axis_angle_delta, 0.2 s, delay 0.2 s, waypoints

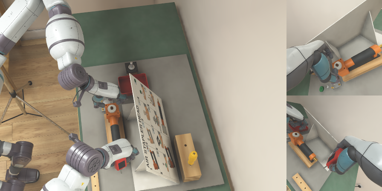R 732 -128 271, 0 1 -100, 84 54 1, 35, tips 22 29 153, 30 85 155, 6 85 154. L 670 149 171, 5 1 -100, -97 -22 -5, 28, tips 24 -24 134, 25 -92 135, 8 -54 93. Base. Camera 816 -545 1465, -1 50 -87, 100 4 2

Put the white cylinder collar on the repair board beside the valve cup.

right position: 0.0 0.1 0.1; rotation: 0.34 0.92 -0.22 0.2; gripper: 2.1; thumb: 0.4 3.7 -1.3; index: -0.1 -2.5 -0.8; middle: 0.1 -1.4 -0.5
left position: 0.1 -0.3 -0.7; rotation: -0.82 -0.55 -0.17 0.3; gripper: 2.8; thumb: 0.0 0.0 0.0; index: 0.0 0.1 0.0; middle: 0.0 0.0 -0.1
base: 0.0 0.0 0.0
